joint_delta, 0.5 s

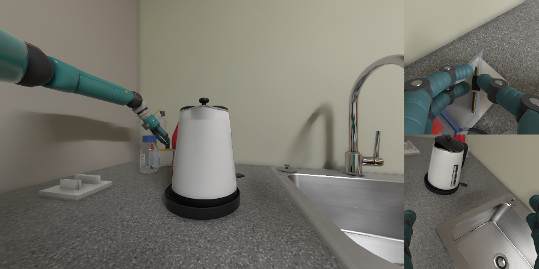R joints 62 61 -5 122 106 -70 65, 403 -90 295, 27 87 -42, 93 -12 36, 126, tips 0 -75 146, 12 74 147, -12 74 147. L joints 66 103 -67 64 -51 52 -126, 511 670 120, 64 -5 -77, -11 -99 -3, 6, tips 0 15 144, 12 -7 145, -12 -9 145. Torso joints 478. Base. Head 46 0. Camera 171 65 153, 70 72 0, 72 -70 0

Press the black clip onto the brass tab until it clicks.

R499500499500500500500500 L498496505489521519477516t500505502i500488501m500490502 B500500500
